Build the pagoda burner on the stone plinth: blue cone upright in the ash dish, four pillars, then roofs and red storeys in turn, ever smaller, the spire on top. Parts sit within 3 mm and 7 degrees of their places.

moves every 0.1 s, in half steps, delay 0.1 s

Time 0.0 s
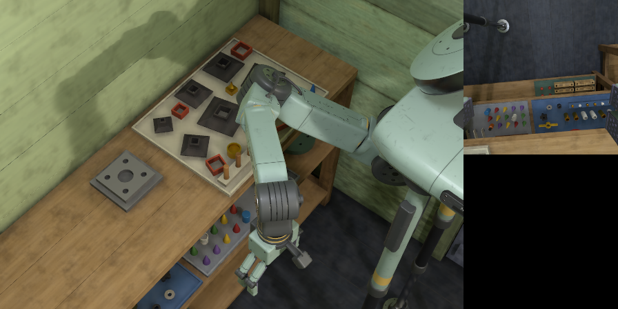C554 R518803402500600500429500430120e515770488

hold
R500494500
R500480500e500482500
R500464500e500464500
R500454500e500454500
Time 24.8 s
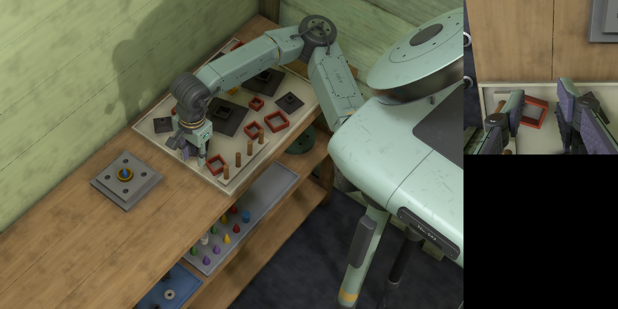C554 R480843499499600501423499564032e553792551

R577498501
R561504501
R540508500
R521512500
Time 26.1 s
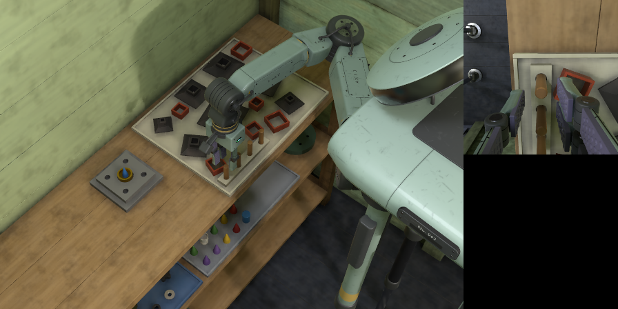C554 R494850499500600500423500564032e566797552

R500536500
R500526500
R500518500
hold
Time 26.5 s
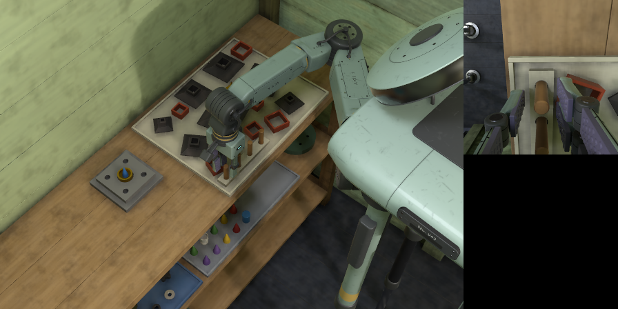C554 R494857499500600500423500564032e566800553

hold
hold
R500500500500500500468
hold
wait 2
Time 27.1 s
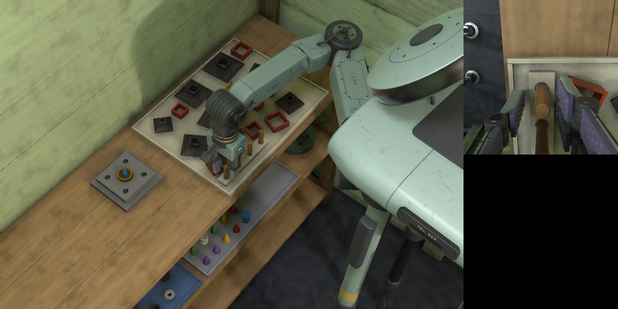C554 R494857499500600500423500564032e567800553

hold
hold
hold
hold
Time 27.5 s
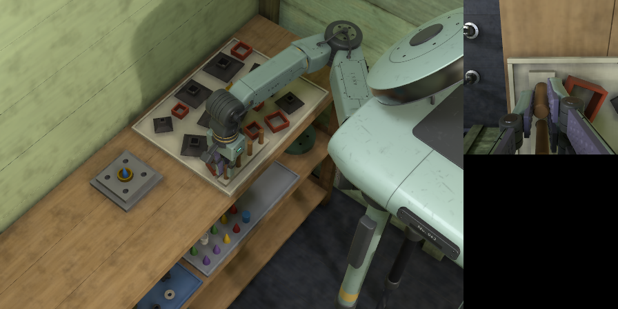C554 R494857499500600500423500564012e567800553

hold
hold
R500494500
R500482500
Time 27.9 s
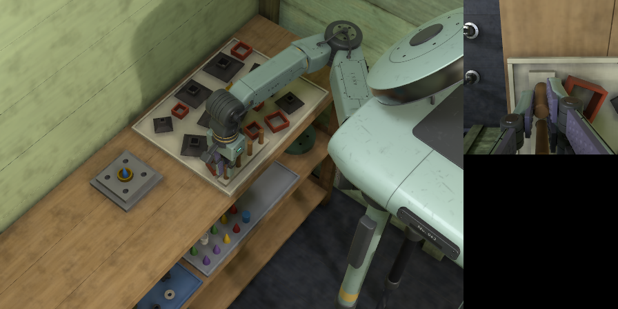C554 R494857499500600500423500564011e567800553

R500468500
R500460500e500486500
R486458502e486486499
R461464507
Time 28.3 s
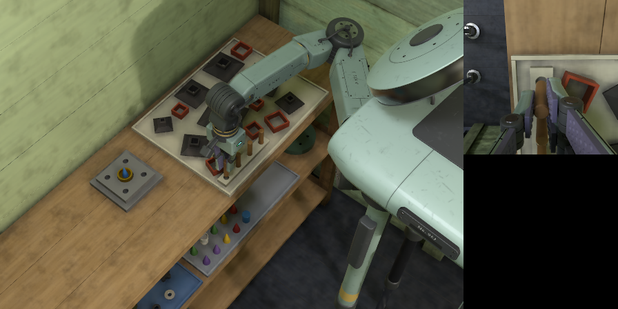C554 R493849499500600500423500564011e566797552

R432476513
R406490516
R392496518
R388498519
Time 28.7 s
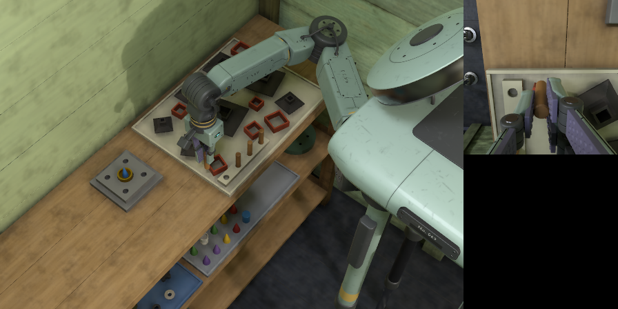C554 R475846502501600500423501564011e551794550

R389498521
R388500522
R389500521
R389500521
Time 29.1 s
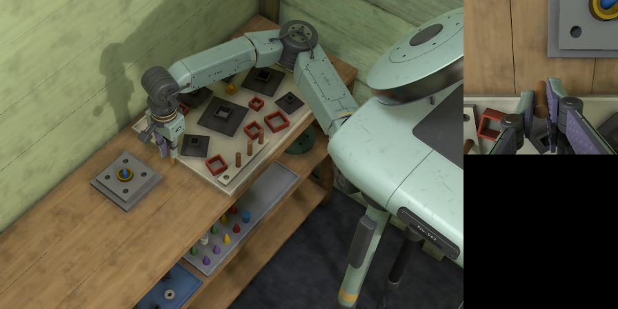C554 R452846506501600499423501564011e533793544

R392500518
R402500518
R421504515
R437508512
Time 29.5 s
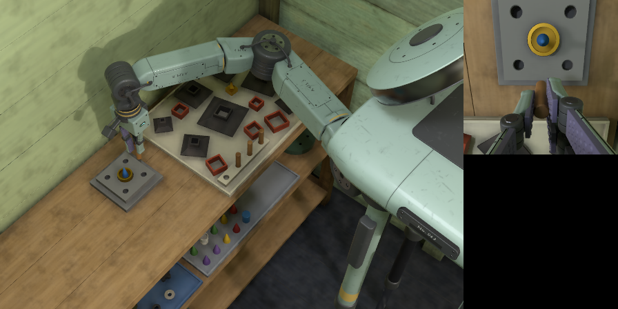C554 R432846510501600499423501564011e518793535

R457512508
R478514505
R493512504
hold
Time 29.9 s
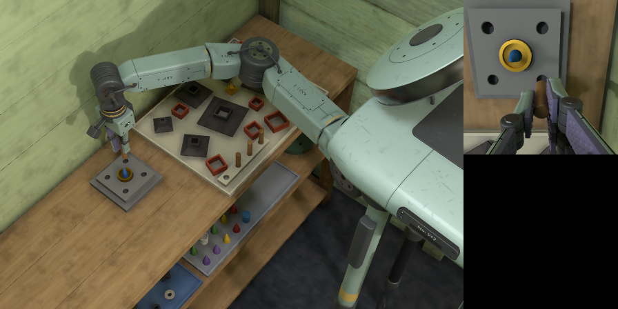C554 R426848511500600500423500564011e514794532

hold
hold
R499508498
R499518498
R499522498
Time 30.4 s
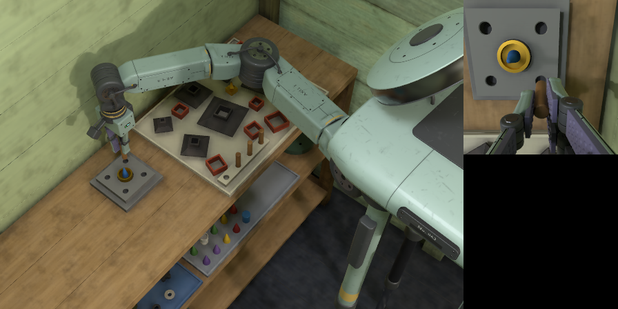C554 R426849511500600500423500564011e514795532

R500518500
R500518500
R500518500
R500518500
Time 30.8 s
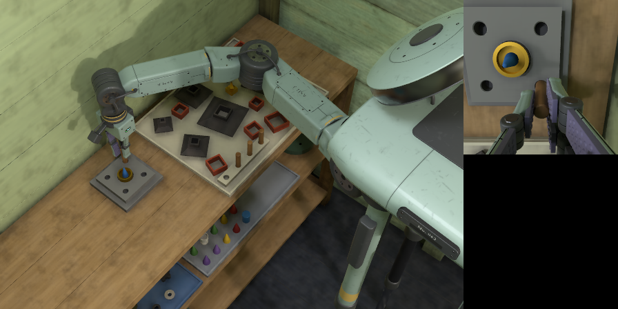C554 R426853511500600500423500564011e514797532

R500512500
R500506500
hold
hold
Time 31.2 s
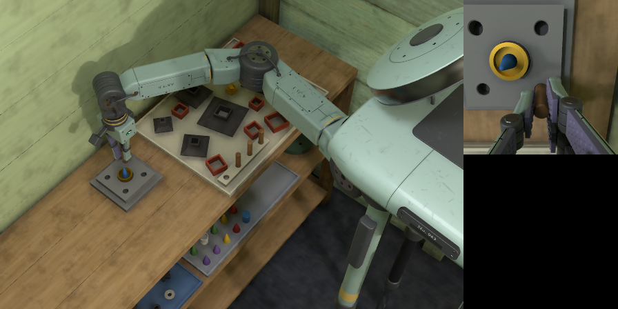C554 R426855511500600500423500564011e514798533

R500502500500500500513
hold
hold
hold
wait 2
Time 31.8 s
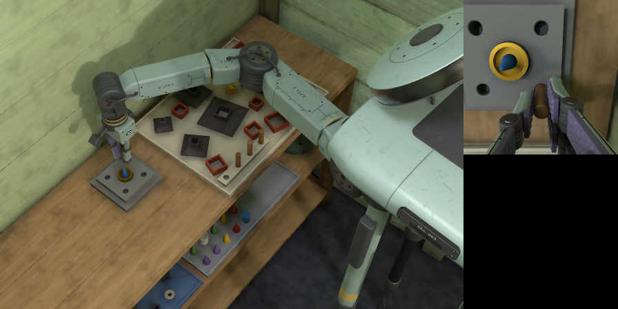C554 R426856510500600500423500564019e514798533

hold
hold
R500492500
R500482500
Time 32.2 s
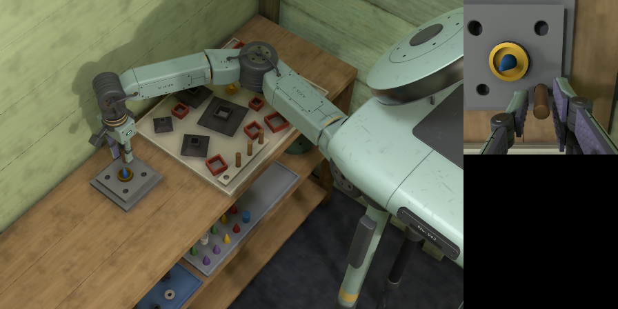C554 R426855510500600500423500564024e514798533

R500468500
R500460500
R507458499
R523460499
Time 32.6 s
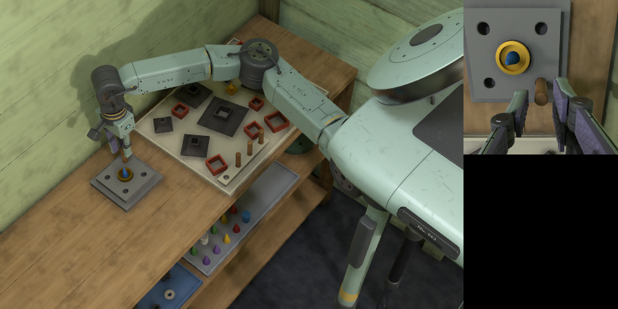C554 R427848510500600500423500564024e514794532

R550470500500500500508e540494529
R581482500
R598494498
R608498497
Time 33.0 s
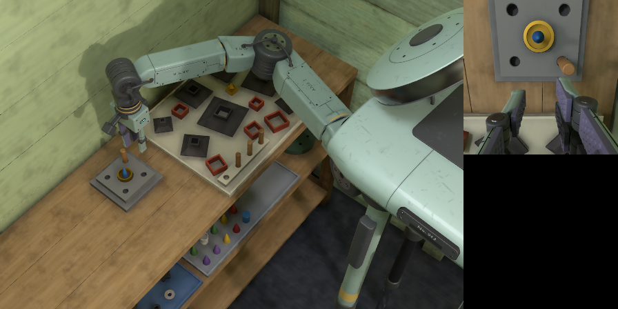C554 R441843510499600501423499564032e526792540

R612498496
R612500496
R615500497
R611500498
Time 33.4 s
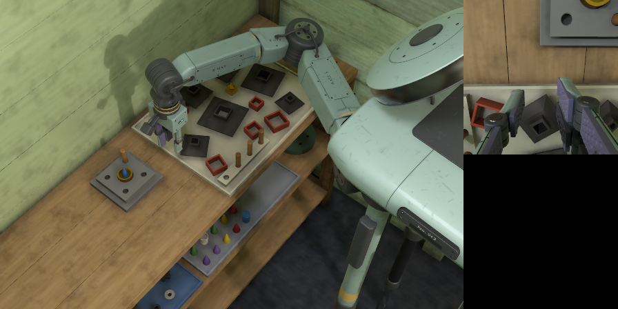C554 R465843509499600501423499564032e546792549

R611500498
R611500498
R607500496
R597502497
